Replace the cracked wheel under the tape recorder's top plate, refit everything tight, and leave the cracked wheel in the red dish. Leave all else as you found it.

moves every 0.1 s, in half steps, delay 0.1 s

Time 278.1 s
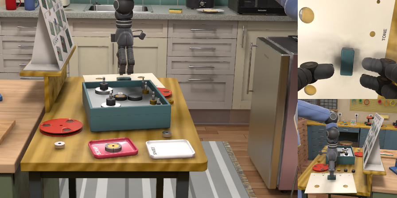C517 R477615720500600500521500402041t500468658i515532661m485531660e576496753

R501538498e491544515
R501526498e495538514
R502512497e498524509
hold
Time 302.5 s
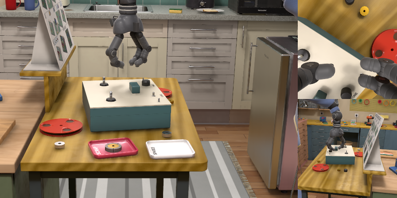C517 R481593661501600499570500571038t500469659i515529661m485529661e565473725

R435498571502438501500e481530508
R434502573502438501500e482516497
R434508570502440501500t500501500e478522499
R445532559502440501500e470542507
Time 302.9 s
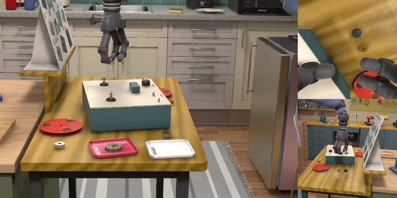C517 R467593676501600499533501595038t500469659i515529661m485529661e562476726

R457560546502442501500e465562516
R475576526500458503500e467570523
R490578510500478503500e474564521
R500564500
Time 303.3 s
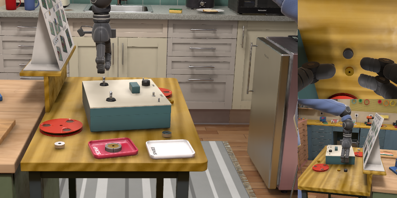C517 R459606685501600499498501600037t500470659i515530661m485529661e556487729

R504544495
R504520495502500501500
R502504497
hold
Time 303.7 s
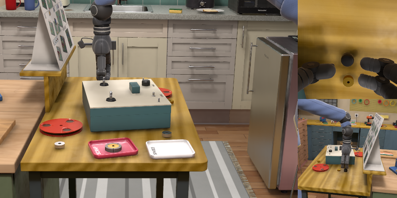C517 R459615685501600500497500600037t500470659i515530661m485529661e554493730

hold
R501512496t500501499i500498499m500498499
R499528494t500507497i500494497m500494497
R499538494t500502499i500498499m500498499
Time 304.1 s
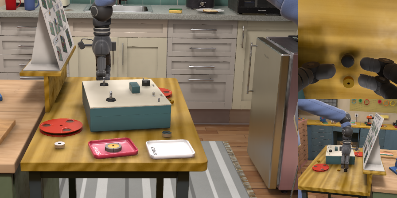C517 R459617685500600500497500600036t500470658i515529660m485528660e553493730

R500536497t500507498i500494498m500494498e486542512
R501526498t500500501i500499501m500500501e489544517
R503518500t500502500i500497500m500497500e493538515
R502506497t500497502i500501502m500502502e497522508
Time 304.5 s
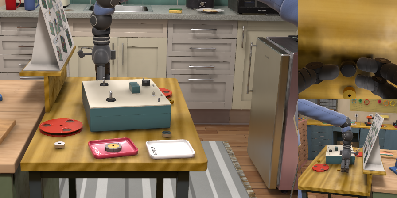C517 R459624685500600500497500600026t500475657i515524659m485524659e551500732

Rt500498501i500501501m500501501
hold
hold
R501498498t500505500i500496500m500496500
Ri500495500m500495500
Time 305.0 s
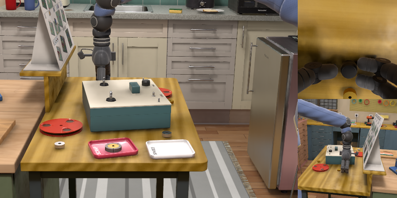C517 R459625684500600500497500600029t500473658i515525660m485525660e551502733

Rt500505500i500495500
Rt500503500i500495500m500495500
Rt500498500i500500499m500495500
Ri500501500m500499500
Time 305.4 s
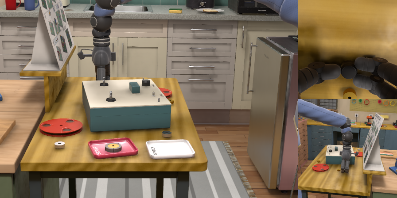C517 R459625685500600500497500600019t500478658i515520660m485520660e551502733

Rt500501499i500498499
Rt500504498i500496499m500500499
Rt500503499i500497499m500500499
Rm500499499
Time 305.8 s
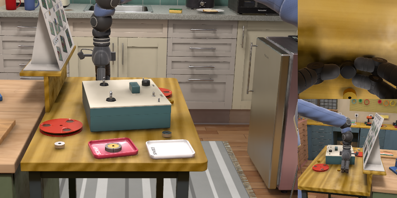C517 R459625685500600500497500600019t500477658i515519660m485519660e551502733

hold
Rt500502499
Rt500503499i500497499m500498499
hold
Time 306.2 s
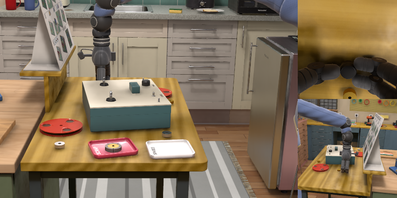C517 R459625685500600500497500600019t500478658i515519660m485519660e551502733

hold
Rt500503499m500497500
Ri500496499
Rt500504499
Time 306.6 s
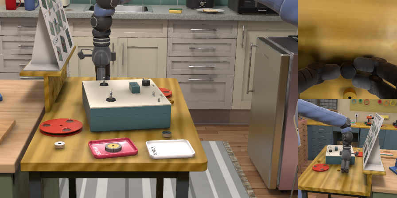C517 R459625685500600500497500600018t500478658i515519660m485518660e551502733

hold
hold
R501474498
R501446498502500501500
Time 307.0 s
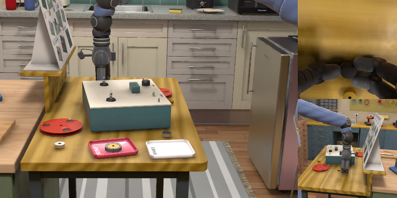C517 R459625685500600500497500600017t500478658i515519660m485518660e551502733

R502416497t500504498i500495498m500497498
R502398497500502500500
R504388495500510500500
R506390489500522500500t500504498e517452485
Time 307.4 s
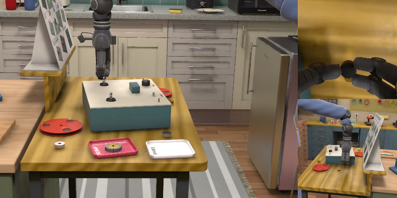C517 R459607685499600500498500600017t500479658i515518660m485518660e554495733

R520406467501532498500e517442475
R534424443501540498500e515442471
R548456421501542498500e509466482
R557480410500542500500e501486488
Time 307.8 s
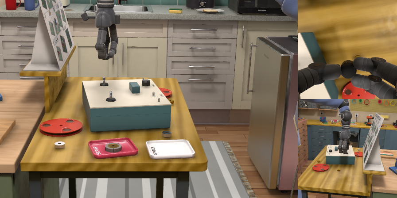C517 R464589677499600500522500597016t500479658i515518660m485518660e559482729

R560496405500542500500e502478481
R560498405498542499500e498476476
R561498403498544499500
R561498403498544499500
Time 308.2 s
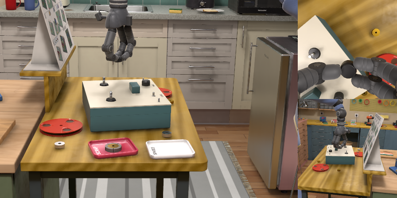C517 R476588657499600501551500586016t500479658i515518660m485518660e560477725

R560498405498542499500
R560498405498542499500e486486469
R561498403498542499500e491468456
R561498403498542499500e486478456
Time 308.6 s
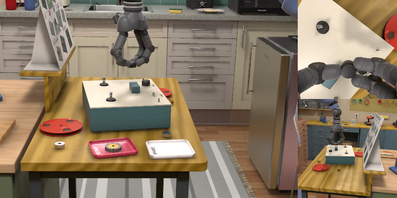C517 R489588638499600501575500566016t500479658i515518660m485518660e558475720

R558498408498544499500
R551500418498544499500
R542500432498542499500
R535500444498540499500
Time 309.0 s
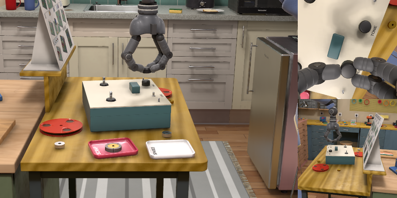C517 R500588620500600501592500540016t500479658i515518660m485518660e554472712

R525502461498532499500
R517504475498520499500
R507502488500510500500
hold
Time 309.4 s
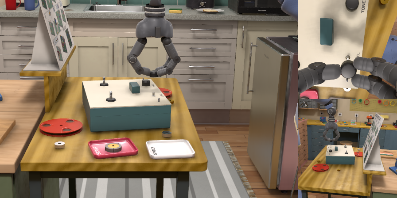C517 R504589613500600500598500520016t500479658i515518660m485518660e551473708

hold
R502498497498498499500
hold
R501498498500500500500
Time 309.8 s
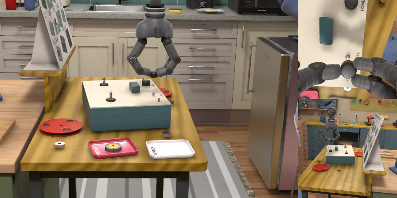C517 R505589613500600500598500520016t500479658i515518660m485518660e550473708

R501500498
R502514497e494506498
R502530497e487514497
R500540497e483522499
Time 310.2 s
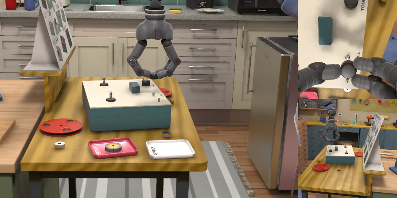C517 R505592613500600500598500520016t500479658i515518660m485518660e550474708

R500540497
R501532498
R503520500
R504508498
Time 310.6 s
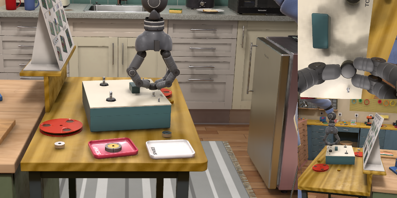C517 R504599613500600500598500520016t500479658i515518660m485518660e547478707

hold
hold
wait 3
R501500498t500503499i500495497
hold
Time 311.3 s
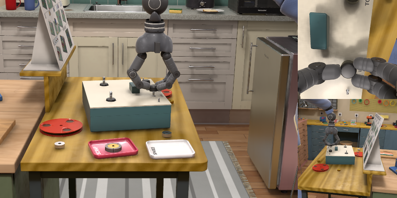C517 R504600613500600500598500520016t500479658i515518660m485518660e546479708

hold
hold
R501500496t500504498i500496498
R501504496
R501508498
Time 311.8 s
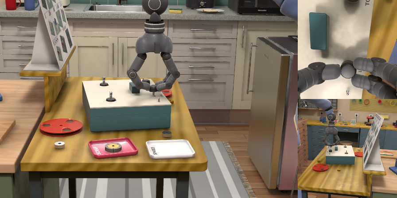C517 R504601613500600500598500520017t500479658i515518660m485518660e546479708

R501510498
R501508498
R502508497
R502508497
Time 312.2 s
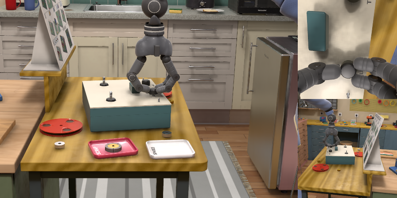C517 R504603613500600500598500520017t500479658i515518660m485518660e545480708

R502508497
R501498498
R501496498
hold
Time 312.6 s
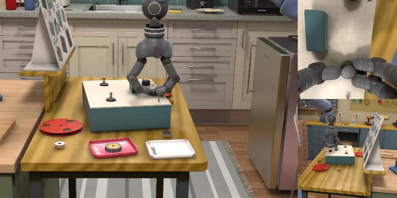C517 R504604613500600500598500520016t500479657i515519660m485518659e545481708

hold
hold
Rt500503499i500496499
R502500497t500501500i500499500m500499500
R502498497t500499500i500501500m500501500
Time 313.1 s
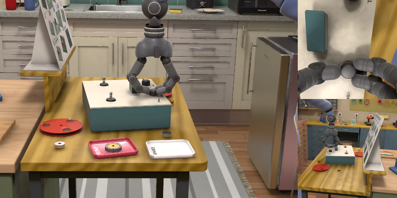C517 R504604613500600500598500520016t500479657i515519660m485518659e545481708

R501496498t500498500i500502500m500502500
R501494498t500497500i500503500m500503500
R504492498
R504492498m500502500
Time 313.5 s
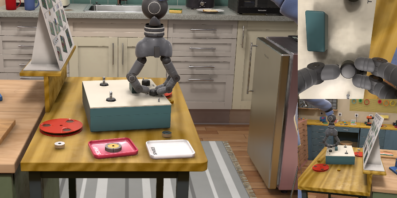C517 R504603613500600500598500520020t500477657i515521660m485519660e545481708

Ri500501500m500502500
Rt500500501i500501500m500502500
hold
Rt500505501i500496500m500496500
Ri500495500
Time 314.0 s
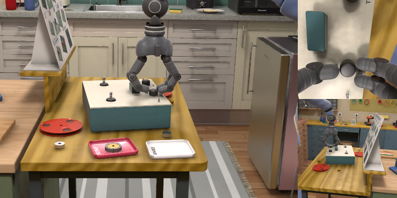C517 R505603613500600500598500520024t500476658i515523660m485522660e545481708

Rt500505500i500495500m500495500
Rt500499500i500495500m500495500
Rt500498500i500495500m500495500
Rt500499500i500499500m500501500
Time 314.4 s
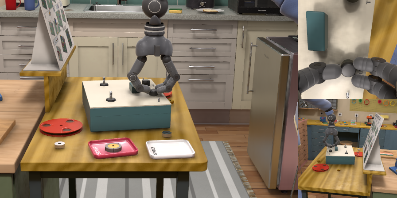C517 R504603613500600500598500520016t500479659i515518660m485517660e545480708

Rt500507496i500496497m500497498
Rt500514493i500492495m500493496
Rt500515492i500489494m500490495
R501502498m500489494
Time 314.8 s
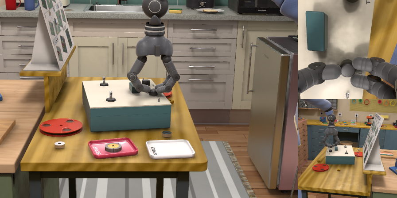C517 R505603613500600500598500520015t500479658i515517660m485516660e545481708

R501508498t500515492i500487493m500488493
R502512497t500516492i500486493m500487494
R502516497t500516491i500485492m500486493
R502520497
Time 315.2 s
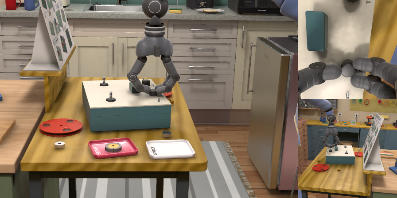C517 R504603613500600500598500520015t500480658i515518660m485516660e545481708

R501524498t500517491
hold
R501522498
hold
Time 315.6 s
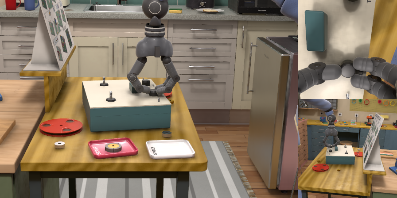C517 R504603613500600500598500520015t500479657i515518660m485516659e544481708

hold
R501512498
R501504498
R501498498
R502492497
R504492498
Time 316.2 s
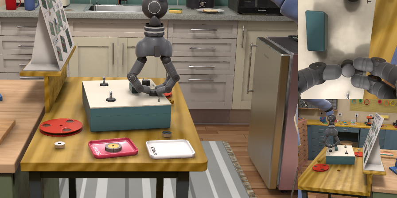C517 R504603613500600500598500520015t500480658i515518660m485517660e545481708

hold
hold
Rt500509495i500492496m500493496
R502492497t500500499i500500499m500500499
Rt500499500i500502500m500502500
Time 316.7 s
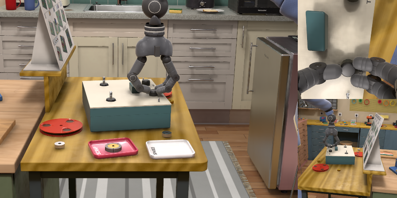C517 R504603613500600500598500520014t500480659i515518661m485516660e545481708

R501488498t500497500i500503500m500503500
R501480498t500496500i500505500m500505500
R501468498t500492500i500508500m500509500e514482501
R502454501t500486501i500515499m500516500
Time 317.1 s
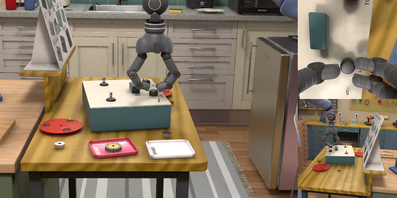C517 R504600613500600500598500520022t500477659i515521661m485520660e546480708

R503442510t500485508i500521512m500522513
R502442530t500477517i500523516m500523517
R505452549t500473515i500525514m500526514
R506470565t500471509i500524506m500525506e542492550
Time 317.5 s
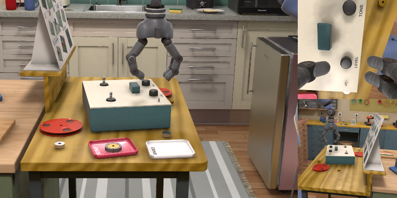C517 R505589617500600500598500520069t500454671i515546674m485546674e552474711

R505486572t500472503i500525502m500525502e541500554
R504496574t500473500i500528501m500528501e540506556
R504498574t500484499e539512555
R506498575t500490499e543502548
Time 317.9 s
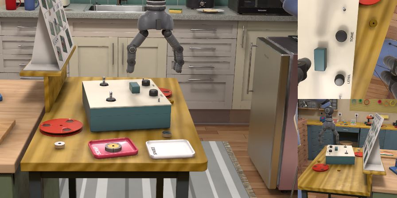C517 R505586633500600499598500520139t500418677i515579679m485579679e561473722

R507498576e555482537
R506496575t500498500e554482534
R506496575t500501500e547500541
R504498576t500501500e542512547
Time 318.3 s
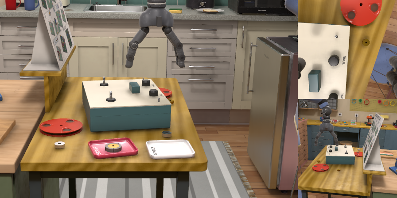C517 R506586649500600500598500520150t500413677i515585678m485585678e572471731

R504500576e540516546
R504498574e540516543
R507498573e541516542
R507502573e540518540
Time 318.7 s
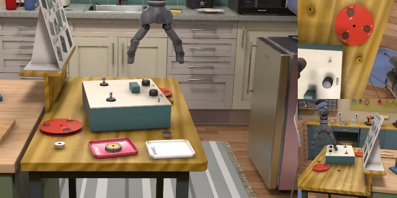C517 R507586666500600499598500520149t500414677i515585678m485585678e581474741

R505512572e536524542
R504530561e520530536
R503548548e507536530
R502562527e495538524
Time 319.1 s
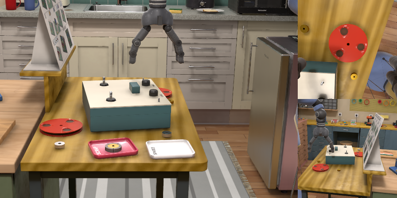C517 R508591681500600500598500520149t500414677i515585678m485585678e588478749

R501568511e481550521
R503564500e478552519
R502554497
R502540497
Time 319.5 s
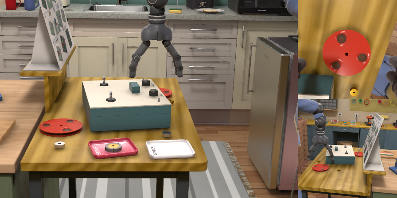C517 R507605683500600500598500520149t500414677i515585678m485585678e585487753

R504526498
R504512498500498500500
R501502498
R500498497
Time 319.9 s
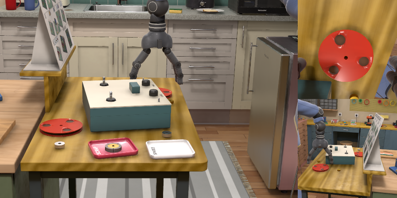C517 R508610683500600500598500521149t500414677i515585678m485585678e583491754

hold
hold
hold
R501512498t500505500i500496500m500496500
R500528500
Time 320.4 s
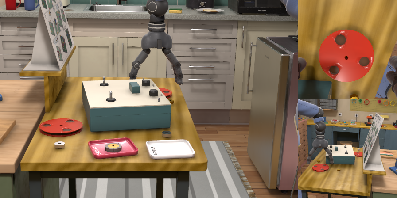C517 R508611683500600500598500521149t500414677i515585678m485585678e583491754

R500536500i500496500m500496500
R500534500t500499500i500501500m500501500e489518504
R501526498t500505502i500496501m500495501
R502518497t500501500i500498500m500498500
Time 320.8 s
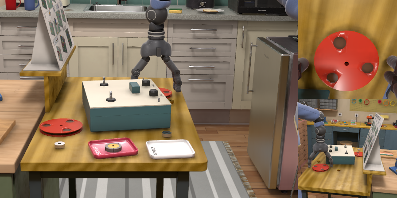C517 R507619684501600500598499521141t500418677i515582679m485582679e581494754

Rt500507502i500494501m500494501
Rt500518502i500486502m500487502
Rt500501500i500499500m500499500
Rt500509501i500494501m500494501
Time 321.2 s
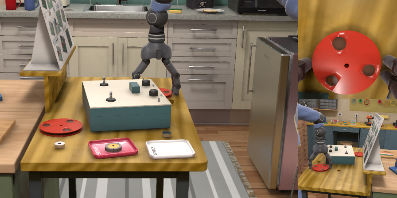C517 R507620684500600500598500521122t500428679i515572680m485572680e580495755

Rt500490497i500508497m500508497
Rt500496498i500502498m500502498
Rt500501498i500500498m500500498
Rt500507500i500496500m500496500
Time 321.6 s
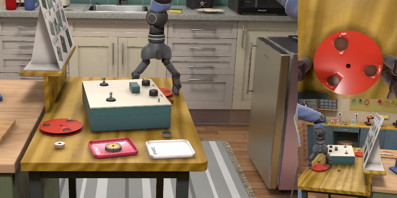C517 R507620684500600500598500521130t500423677i515576678m485575678e580496755

Rt500506500i500495500m500495500
Rt500503500i500495500m500495500
Rt500499500i500495500m500495500
Ri500499500m500499500
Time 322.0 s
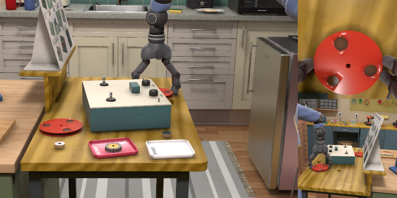C517 R507620684500600500598500521120t500428677i515571678m485570678e580495755

Rt500505501i500497501m500497501
Rt500512501i500494501m500494501
Rt500513501i500492501m500492501
Rt500513501i500489501m500490501
Rm500489501
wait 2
R501476498t500515501i500488501m500489501
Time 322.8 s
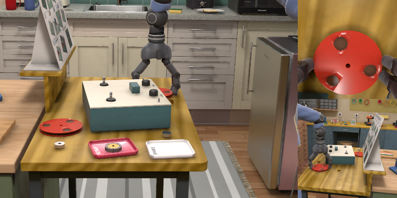C517 R507620684500600500598500521117t500429677i515569678m485569678e580495755

R500450497
R500422497e525466497
R500404497e530456493
R498394493e527454488
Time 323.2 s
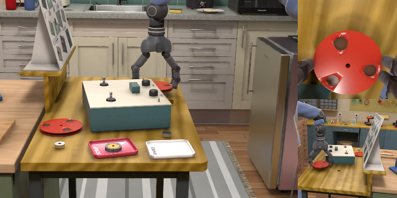C517 R507612684500600500598500521117t500430677i515569678m485569678e583491754

R491398485e515456481
R468416466e484458465
R445440447e456464449
R431468432e432476438
